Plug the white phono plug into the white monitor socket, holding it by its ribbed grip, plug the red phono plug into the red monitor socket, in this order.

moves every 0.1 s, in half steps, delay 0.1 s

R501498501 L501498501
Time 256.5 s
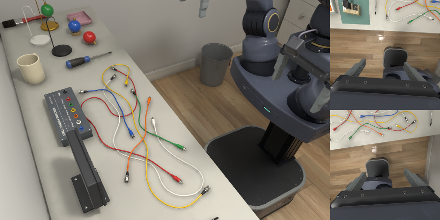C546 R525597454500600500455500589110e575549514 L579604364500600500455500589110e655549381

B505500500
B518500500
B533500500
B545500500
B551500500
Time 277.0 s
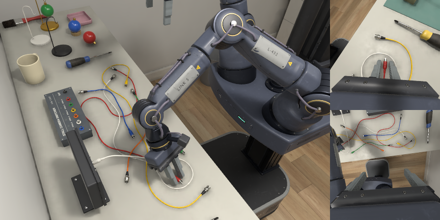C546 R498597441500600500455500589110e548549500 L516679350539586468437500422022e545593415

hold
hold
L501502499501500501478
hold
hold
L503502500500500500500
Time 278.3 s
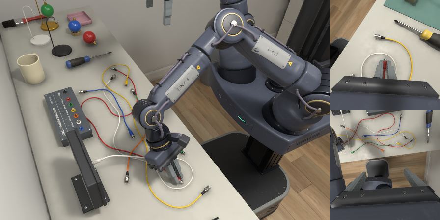C546 R498597441500600500455500589110e548549500 L516678350539587469437500422010e545592415

L485440505500516500500
L476444508500526500500
L471460508500534500500
L466474510500538500500
L468480511500538500500
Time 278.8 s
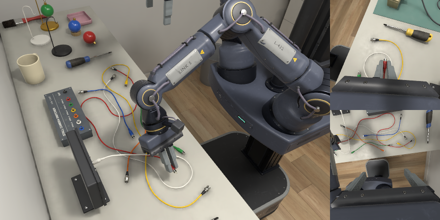C546 R498597441500600500455500589110e548549500 L510666351532587461422500437010e550586417

L469482510500538500500
L469482510500540500500
L471484508499538501500
L472486510499538501500
L471486511501538501500
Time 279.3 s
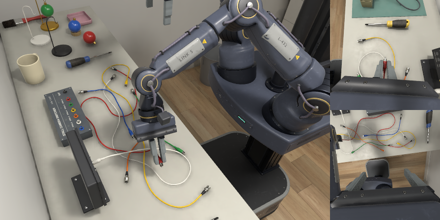C546 R498597441500600500455500589110e548549500 L502662354516586452405500468010e553582420

L469486510501538501500
L468486511500538500500
L468488511500538500500
L469488510500536500500
L469488510500536500500
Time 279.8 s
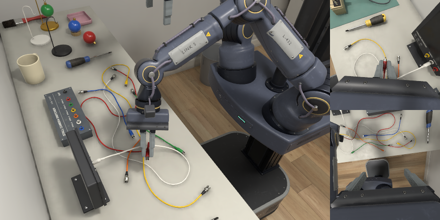C546 R498597441500600500455500589110e548549500 L493659357499587450400500503010e557577420

L468488511501538501500e510488493
L469490512501538501500e510488490
L469490512499538501500e508484483
L469492512499538501500e505484477
L469494512501538501500e503486476
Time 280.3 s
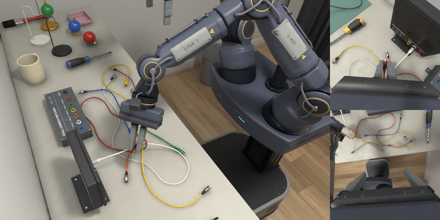C546 R498597441500600500455500589110e548549500 L484657360481586453407500537010e559573417

L469496512501536501500e500488473
L468496514500536500500
L468498514500538500500
L469504515501540501500
L471510514501538501500
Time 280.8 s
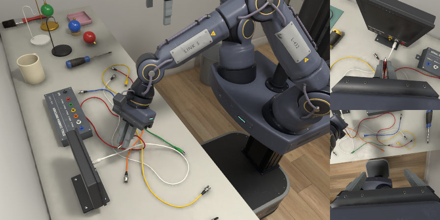C546 R498597441500600500455500589110e548549500 L475656363467587463426500567010e560569410

L465520514500538500500
L458524513500536500500
L453528500500526500500
L453526489501516501500
L466518487501508501500
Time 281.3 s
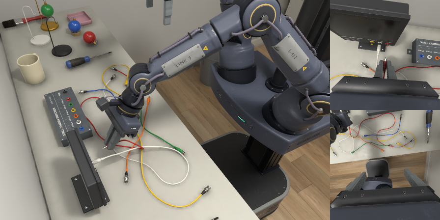C546 R498597441500600500455500589110e548549500 L463662365458587474448501586010e556572399

L480508489
L491504495
hold
hold
L504498498
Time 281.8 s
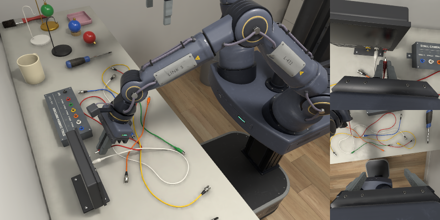C546 R498597441500600500455500589110e548549500 L459665364457587475450500587010e552577395

hold
L498498496
L493498490
L493500490
L493500493
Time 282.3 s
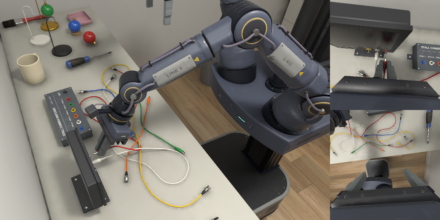C546 R498597441500600500455500589110e548549500 L458665362457587475450500587010e551578394

L493498496
L494496495500500500500
L494498495
L494498495
L491498495
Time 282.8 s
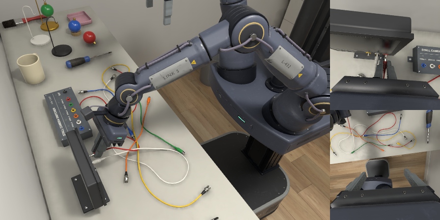C546 R498597441500600500455500589110e548549500 L456665361457587475450500587010e550580393

L491498492
L490498493
L488498492
L487498491499500504500
L485496489
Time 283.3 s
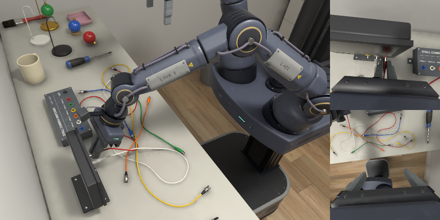C546 R498597441500600500455500589110e548549500 L454665360458587476450500587010e548582392

L484496488
L485496489
L487496491
hold
hold
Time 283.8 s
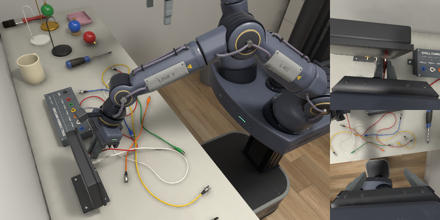C546 R498597441500600500455500589110e548549500 L453665360458588476450500587010e548583391

hold
L496498496
L506498500497500503500
L507498501499500501500
hold
hold
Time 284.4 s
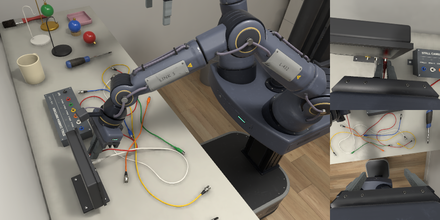C546 R498597441500600500455500589110e548549500 L453665360457587475450500587010e548582392

L504498501
L503498500500500500510
L503498500500500500506
hold
hold
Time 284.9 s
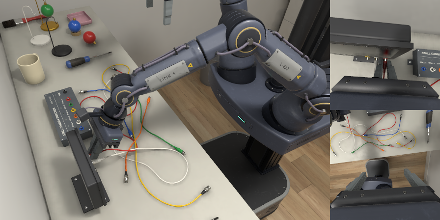C546 R498597441500600500455500589110e548549500 L453665360457587475450500587018e548582392

L503496500
L506488500
L510478504500500500540
L519462509500500500540
L529446516500500500540
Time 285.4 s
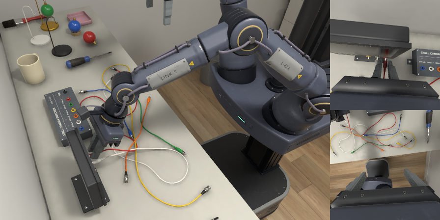C546 R498597441500600500455500589110e548549500 L454663360457587475450500587016e549580392

L542434523500500500540
L553432528500500500540
L559436530500500500540
L562438533500500500530
L555448529
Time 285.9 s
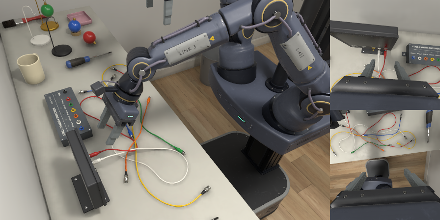C546 R498597441500600500455500589110e548549500 L465647366456587475451500587056e562566396

L542462523
L529474513
L519482509
hold
L504496501
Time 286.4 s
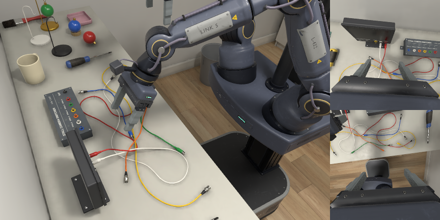C546 R498597441500600500455500589110e548549500 L475638372456587475451500587080e572558399

hold
hold
hold
hold
hold
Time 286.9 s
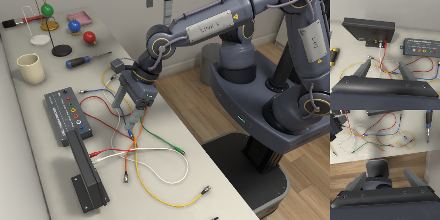C546 R498597441500600500455500589110e548549500 L475637372457587475451500587080e573558399

hold
hold
hold
hold
hold
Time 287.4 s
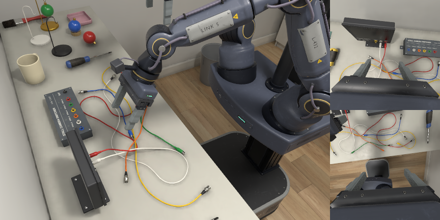C546 R498597441500600500455500589110e548549500 L475637372457587475451500587080e573558399

done
